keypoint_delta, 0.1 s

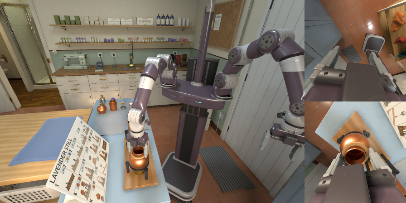R -68 572 503, 0 100 0, -93 0 37, 81. L 543 469 418, 0 100 0, -86 0 50, 94. Base. Camera 1585, 0 48 88, 100 -1 0

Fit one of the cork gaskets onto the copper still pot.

R500502500491501504509501497 L500500500500500500500500500 B500500500
